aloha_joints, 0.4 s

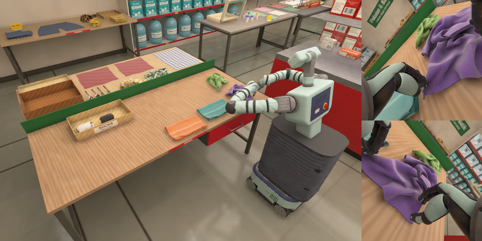R joints 87 36 -65 115 82 -122 131, 519 -4 792, 0 0 -100, 100 1 0, 34, tips 13 16 105, 18 63 105, 3 63 105. L joints 73 59 -54 129 82 -122 130, 519 160 792, 0 0 -100, -98 -21 0, 0, tips 14 -41 101, 19 -43 104, 5 -46 104. Torso joints 110. Base. Camera -421 1405 1814, 63 -44 -64, -58 -82 0
[1.267, 1.032, -0.941, 2.247, 1.438, -2.123, 2.275, 0.00, 0.014, -0.041, 0.101, 0.019, -0.043, 0.104, 0.005, -0.046, 0.104, 1.525, 0.625, -1.143, 2.005, 1.432, -2.128, 2.287, 0.42, 0.013, 0.016, 0.105, 0.018, 0.063, 0.105, 0.003, 0.063, 0.105, 0.110, 0.000, 0.000, 0.000]

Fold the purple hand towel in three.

[1.267, 1.032, -0.941, 2.247, 1.438, -2.122, 2.274, 0.00, 0.017, -0.061, 0.089, 0.017, -0.029, 0.096, 0.004, -0.037, 0.100, 1.509, 0.622, -1.146, 1.996, 1.401, -2.110, 2.270, 0.42, 0.013, 0.016, 0.104, 0.018, 0.063, 0.105, 0.003, 0.062, 0.105, 0.110, 0.000, 0.000, 0.000]
